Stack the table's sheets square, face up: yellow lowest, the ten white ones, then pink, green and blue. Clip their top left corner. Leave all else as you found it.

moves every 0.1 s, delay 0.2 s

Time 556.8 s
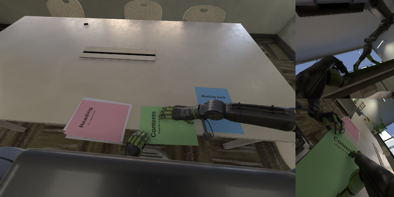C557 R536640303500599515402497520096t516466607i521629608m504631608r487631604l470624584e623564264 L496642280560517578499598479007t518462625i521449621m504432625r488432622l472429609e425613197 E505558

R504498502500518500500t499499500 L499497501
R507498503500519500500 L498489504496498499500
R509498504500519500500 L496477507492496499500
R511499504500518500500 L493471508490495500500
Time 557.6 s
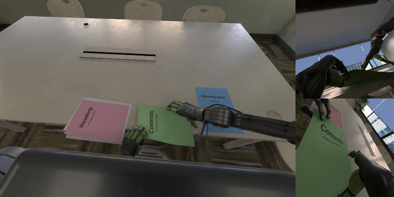C557 R544638306507599512426497567096t515464606i521629607m504631608r487631604l470624584e626569254 L493629284555530578501593463007t518462625i521449621m504432625r488432622l472429609e423604187 E505558

R522500508500518500500 L460489512495501500500
R524499509500518500500 L456493511498502500500
R527499510500518499500 L455495509499502500500
R530500510500518499500 L454496508499502499500
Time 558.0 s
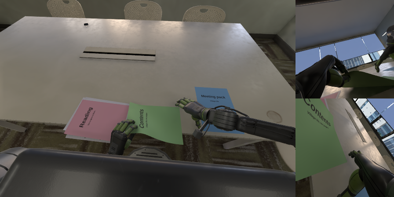C557 R554638309510599510448497585096t515464606i521629607m504631608r487631604l470624584e627568249 L478622289554539575501588453007t518462625i521449621m504432625r488432622l472429609e411597186 E505558

R532499510500519500500 L454497508499501499500
R535499511500519500500e505488492 L454499506499501500500
R537500511500518500500 L455500505499501500500
R538499512500518500500 L470499504499500500500
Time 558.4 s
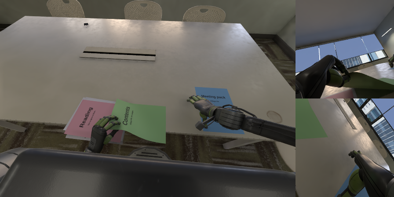C557 R568638313512599506475497597096t515464606i521629607m504631608r487631604l470624584e629565245 L458621292557540572500587451007t518462625i521449621m504432625r488432622l472429609e396588191 E505558

R540499513500518500500 L488500502
R544500513500518499500
R545500514500518499500
R547500514500519500500
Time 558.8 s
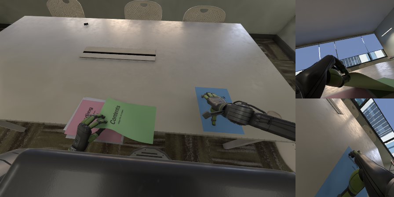C557 R586638318513599503502497600096t515464606i521629607m504631608r487631604l470624584e630561241 L448621293558541571500587450007t518462625i521449621m504432625r488432622l472429609e392584192 E505558

R547499515500518500500
R531499510500512500500
R512499504
hold
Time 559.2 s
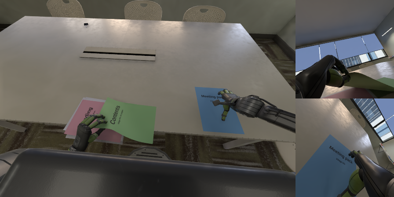C557 R606638323513599499529497596096t515464606i521629607m504631608r487631604l470624584e630560240 L448621293557541571500587451007t518462625i521449621m504432625r488432622l472429609e391584192 E505558

hold
hold
hold
R499500501
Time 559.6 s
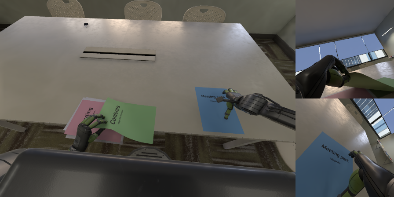C557 R607638323513599499531497595096t515464606i521629607m504631608r487631604l470624584e630560240 L448621293557541571500587451007t518462625i521449621m504432625r488432622l472429609e392584192 E505558

R498500502
hold
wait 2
L482500502
L463500503
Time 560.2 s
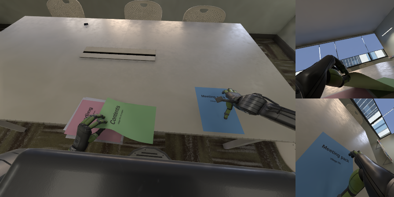C557 R607638324513599499530497595096t515464606i521629607m504631608r487631604l470624584e630560241 L448621293557541571500587451007t518462625i521449621m504432625r488432622l472429609e392584192 E505558

L456501504
L457501504e487487508
L457501503501500500500e497494500
L458501502e502500498
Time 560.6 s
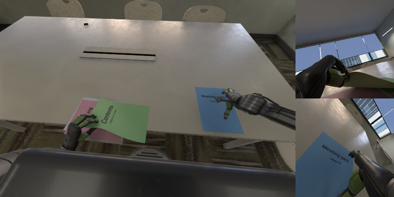C557 R607638324513599499530497595096t515464606i521629607m504631608r487631604l470624584e630560241 L433621294557541571500587451007t519462625i521449621m504432625r488432622l472429609e385577195 E505558

L461501502e499500501
L464502502501500500500e499502502
L472504501502500500500e504509501
L480507499503500500500e504510502
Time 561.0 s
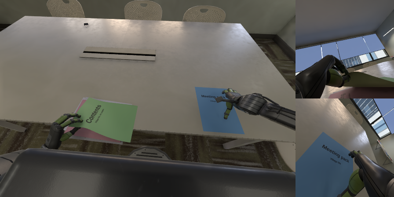C557 R607638324513599499530497595096t515464606i521629607m504631608r487631604l470624584e630560241 L415621294558540571500587452007t519462625i521449621m504432625r488432622l472429609e385577195 E505558

L484508499503500500500e501509505
L486508499502500500500
L492505499501500500500
hold
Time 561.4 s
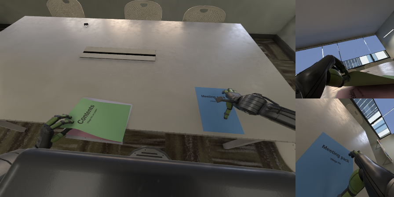C557 R607638324513599499530497595096t515464606i521629607m504631608r487631604l470624584e631560241 L406624294558537573499590455007t519462625i521449621m504432625r488432622l472429609e386581197 E505558

L500500501
hold
R500501500 Lt496510500i500483505m500501501r500501500l500502500
R500511500 Lt495518499i500476505m500498500r500498500l500498500
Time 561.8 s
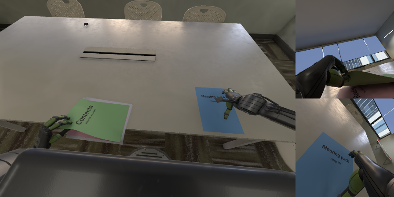C557 R607638324513599499530497595096t515464606i521629607m504631608r487631604l470624584e630560241 L405625294558536573499590456007t519462625i521449621m504432625r488432622l472429609e386581197 E505558

R501521500 Lt496516499
R501519501 Lt499507500i500494501
R499512501 Lt501500500i500502499
R490506499500495499500 Li500503499
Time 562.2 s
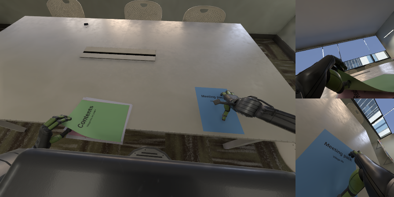C557 R607644324513599499530497595096t515463606i521629607m504631608r487631604l470624584e630563242 L405625294558536573499590456035t514478624i521426626m504430625r488430622l472427609e386581197 E505558

R481505496500489499500 L499500499
R475504495501485500500t503500501 L491503489
R472504495501484500500t505500501 L482507477
R470504494501483500500t506500501 L478509472
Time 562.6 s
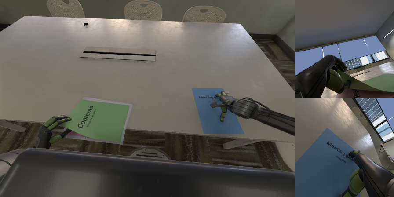C557 R600645323514599500517498599096t511464606i521630607m504631608r487631604l470624584e630564242 L403626291558536573499590456032t515477624i521429625m504430625r488430622l472427609e386581196 E505558

R469504494501483500500t508500501 L482508472
R469504494501483500500 L506506473502501500500
R470504494501483501500t508500501 L533504474504502500500
R470504494501483501500t508501501e499502505 L546503475505502500500
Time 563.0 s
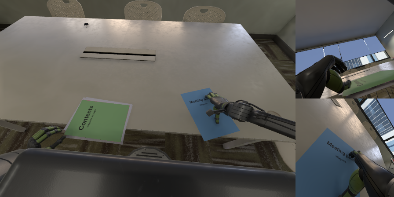C557 R587645321514599503491498600096t512463606i521630607m504631608r487631604l470624584e630565244 L399630279558535573499590457032t515477624i521429625m504430625r488430622l472427609e388580193 E505558

R469504494501483501500t508501501e499502507 L548503477505502500500
R468504494501483501500 L548505481505502500500
R469504494501483501500t507501501i502500501 L549506484505503500500
R468504494501483501500 L550506488505503500500
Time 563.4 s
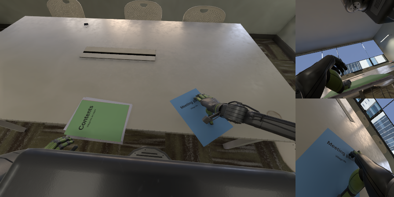C557 R574645318512599506465498594096t515463605i520629607m504631608r487631604l470624584e629565247 L419631268560529574498593464032t515477624i521429625m504430625r488430622l472427609e397581185 E505558

R468504494501483501500 L551507491505502500500
R468505493501483501500t505502502i502501500 L551507494505502499500
R468505493501484500500t504502502 L551508498504502499500
R468505493500483500500t504503502 L551510502503501500500
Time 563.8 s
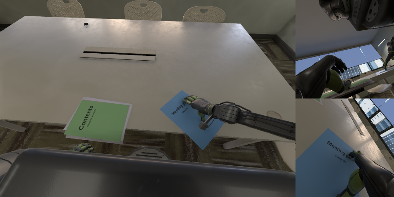C557 R560644316510599510442497581096t517463605i520629608m504631608r487631604l470624584e627568251 L441634263562523575498596472032t515477624i521429625m504430625r488430622l472427609e407587182 E505558

R467505493500483501500t503503502i503501499 L551511506502501500500
R468505493500483501500 L550511510502501500500
R468505492500483501500t502503503e491504520 L549512514502500500500e521523510
R467504492500483501500 L548513517502500500500e516525516
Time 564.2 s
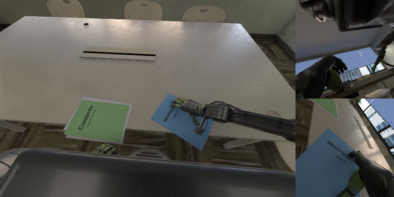C557 R546644313507599512423498564096t517463605i521629607m504631608r487631604l470624584e624570259 L464638265563519575498597477032t515477624i521429625m504430625r488430622l472427609e418596183 E505558

R467504493500483501500t502504504i502501500 L543512518e509524520
R467504493500483501500 L526507512501501500500e503515514
R468504492500483501500 Le499504505
R471504493500485501500i501499500 L499501500
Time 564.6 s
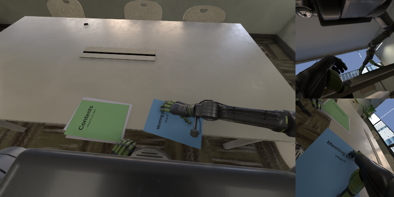C557 R532644310504599513409498542096t516463605i522631606m504631608r487631604l470624584e619571269 L482643271563517576498598480032t515477624i521429625m504430625r488430622l472427609e423606189 E505558

R477504494500488501500t501504503i500499501
R487504496
R496504499500498501500
hold
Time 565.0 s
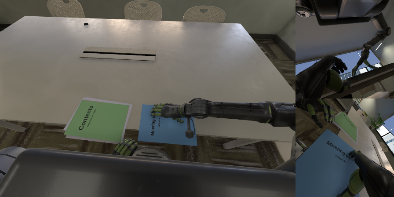C557 R522645307502599514403498526096t516463605i522631606m504631608r487631604l470624584e614571277 L482644271564517575498598480032t515477624i521429625m504430625r488430622l472427609e423606190 E505558

Rt501504504i501498501
R500504501500500501500 L500499502m500499500r500502500l500502500
L506499507t500496499i500501500m500501500e498503505
Rt500504504i501498502 L512500512t500498500i500502500m500502500e497507510
L514500514t500497500i500501500m500501500e501509510
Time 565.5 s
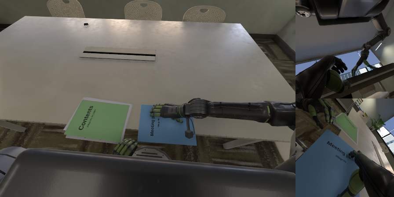C557 R522645307502599514403498526096t516463605i521631606m504631608r487631604l470624584e614571277 L482643271564517575498598480032t515477624i521429625m504430625r488431622l472428609e423607191 E505558

R500504500 L515500514t500500501i500501500m500501500e506508507
L515499514500499500500t500498500i500501500e504509509
Ri500497502 L515500514t500501500i500499500m500499500e501509511
Rt500504503 L514500514i500501500m500500501e502508511
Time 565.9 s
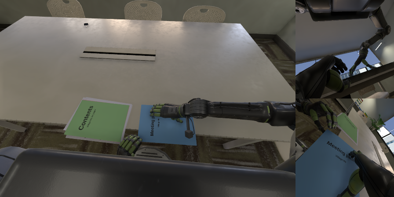C557 R522645307502599514403498526096t516463605i521631607m504631608r487631604l470624584e614571277 L489643277563517575498598480028t515474624i521431625m504431625r488432622l472429609e424611195 E505558

L513500513e503507511
Ri501497502 L508500508m500501500e501504507
Rt500505504 Le499501502
hold
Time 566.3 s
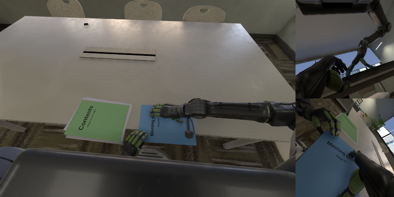C557 R522645307502599514403498526096t515463605i521630607m504631608r487631604l470624584e614571277 L495644282563517576498598480028t515475624i521432625m504431626r488432622l472429609e425614200 E505558

hold
hold
Ri501497502 Lt504498500i500502500
Lt502497501i501505499
Lt501497501i501505499
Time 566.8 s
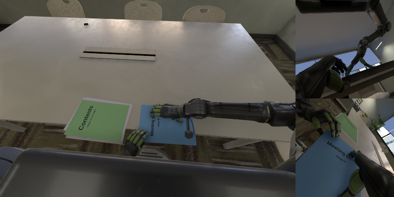C557 R522645307502599514403498526096t515463605i521630607m504631608r487631604l470624584e614571277 L495644282563517576498598480027t516475624i521433625m504432625r488432622l472429609e425614200 E505558

Ri501496503 Lt500496501i500505499
Lt500494500i500505499
Lt501493500i500505499
Lt501493499i500505498
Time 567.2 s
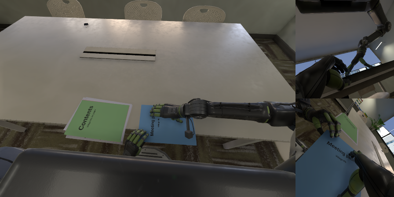C557 R522645307501599514403498526096t515463605i521630607m504631608r487631604l470624584e614571277 L495644282563517576498598480019t518470625i522439624m504432625r488432622l472429609e425614200 E505558

Lt501492499i499505498
Li499504499
Li500503499
Li500504499
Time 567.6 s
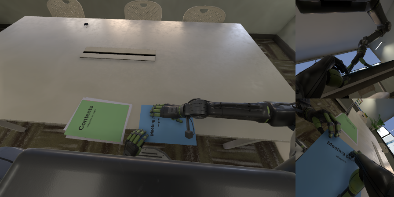C557 R522645307501599514403498526096t515463605i521630607m504631608r487631604l470624584e614571277 L495644282563517576498598480006t519461624i521446622m504432625r488432622l472429609e425614200 E505558

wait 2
Li500504498
R501503501 L500499501
R501497501 L500497501
R500490501 L500495501i499504499
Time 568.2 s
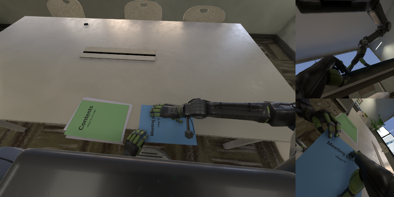C557 R522645307501599514403498526096t515463605i521630607m504631608r487631604l470624584e614571277 L495644282563517576498598480006t519461625i521447621m504432625r488432622l472429609e425614200 E505558

R500484501i501499500 L499494501
R500481501500502501500t500498499i500502498 L499494500
R502477502500506500500t500497498i499503498 Li500505498
R505474503500509500500t500497497 L499497501499499500500
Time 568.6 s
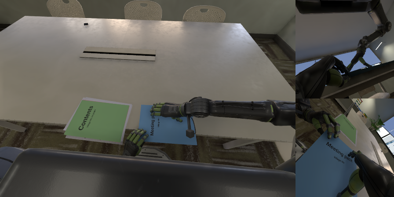C558 R522640307501599514403497526096t515467609i522627609m504631608r487631604l470624584e615568276 L495642282563517576498598480007t518462625i521448622m504432625r488432622l472429609e424613198 E505558

R510474505500511500500 L498487504495498500500
R515475507500511500500t500499499 L496475506492497500500
R519477508500511500500 L493471507490496500500
R522480509500510500500 L491471508489495500500
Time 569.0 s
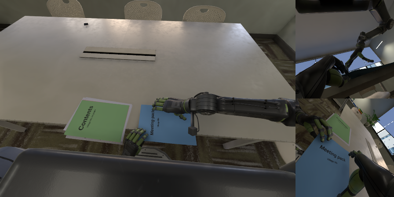C557 R526629308503599514408497539096t515464606i521629607m504631608r487631604l470624584e619564272 L495637283561521576499597475007t519463625i522449621m504432625r488432622l472429609e423610194 E505558

R524482510500509500500 L486474509489495500500
R526484512500509500500 L479478509489496500500
R526487512500509500500 L469484508492498500500
R527489512500508500500 L460489508496500500500
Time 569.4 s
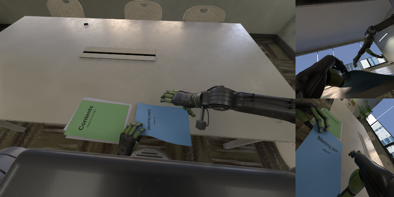C557 R536620312504599514415497553096t515464606i521629607m504631608r487631604l470624584e624559264 L489626287556534575500591459007t519463625i522449621m504432625r488432622l472429609e420602186 E505558

R527491512500507499500 L456493508498500500500
R528493513500507499500 L455495507498500499500
R529494513500507500500 L455496506
R529495513500507500500 L456497506499501500500
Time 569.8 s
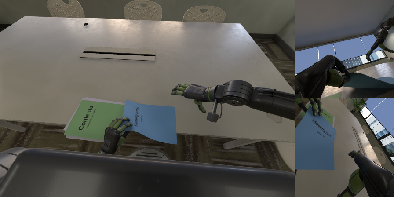C557 R549616317506599513422497563096t515464606i521629607m504631608r487631604l470624584e628555255 L472622290556539573500588452007t519463625i522449621m504432625r488432622l472429609e407595187 E505558

R530497513500507500500 L455499505
R527498512500506500500 L458500504499500500500
R516499507 L474500503
hold
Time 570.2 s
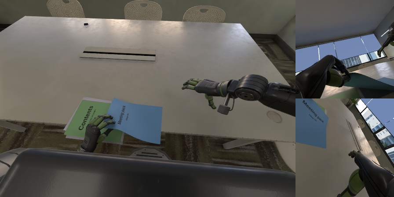C557 R562614323507599512429496571096t515464606i521629607m504631608r487631604l470624584e630554248 L453621292557540571500587451007t519463625i522449621m504432625r488432622l472429609e394586190 E505558

R501500501
hold
hold
hold
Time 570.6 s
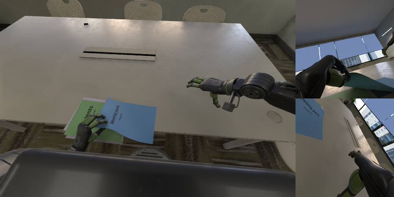C557 R565614324508599512430497572096t515464606i521629607m504631608r487631604l470624584e630553248 L448621293557541571500587450007t519463625i522449621m504432625r488432622l472429609e394585190 E505558

L481500502
L463500503
L457500503
L457501503
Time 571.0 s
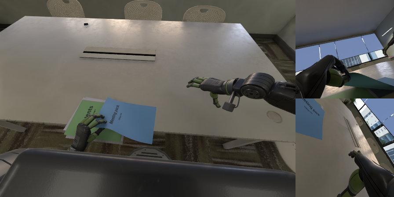C557 R565614324508599512430496572096t515464606i521629607m504631608r487631604l470624584e630553248 L443621293557541571500587451007t519463625i522449621m504432625r488432622l472429609e390582192 E505558

L457501503501500500500e490491506
L459501503e497497502
L461501502e498499502
L465502501501500500500e499502502
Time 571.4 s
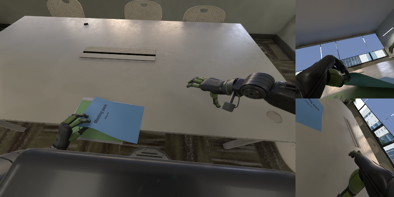C557 R565614324508599512430497572096t515464606i521629607m504631608r487631604l470624584e630553248 L424621294558540571499587451007t519463625i522449621m504432625r488432622l472429609e386577194 E505558

L473505500502500500500e503508501
L480506499503499500500e504510502
L484508499503499500500e501509504
Re500497501 L487509499502500500500e499508506
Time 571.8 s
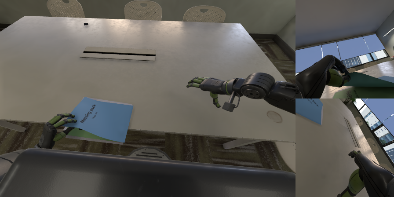C557 R565614324508599512430497572096t515464606i521629607m504631608r487631604l470624584e630553248 L410623294558538572500588453007t519463625i522449621m504432625r488432622l472429609e386579195 E505558

L492505500
hold
R500500500
hold
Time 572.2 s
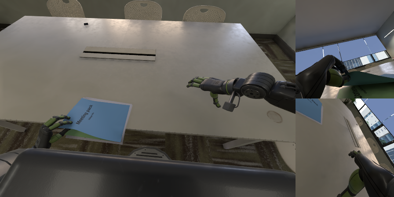C557 R565614324508599512430497572096t515464606i521629607m504631608r487631604l470624584e630552248 L405625294558536573500590456007t519463625i522449621m504432625r488432622l472429609e386581197 E505558

hold
hold
Lt496516499i499478504m500498500r500498500l500498500
Lt495519498i498474504
Lt496515499i499480503m500498500
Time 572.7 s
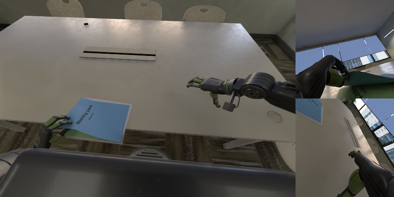C557 R565614324508599512430497572096t515464606i521629607m504631608r487631604l470624584e630552248 L405625294557536573500590456012t518465625i521445623m504431625r488431622l472429609e386581197 E505558

Lt499504500i500497500
Lt501498501i501504500
hold
hold
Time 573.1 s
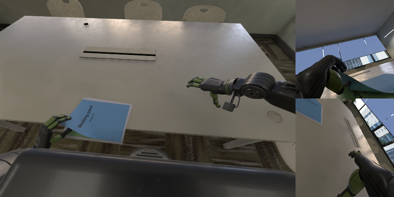C557 R565614324508599512430497572096t515464606i521629607m504631608r487631604l470624584e630552248 L405625294557536573500590456034t514478624i521428625m504430625r487430622l472427609e386581197 E505558

hold
L495502494
L485505481
L479508473
L477509471
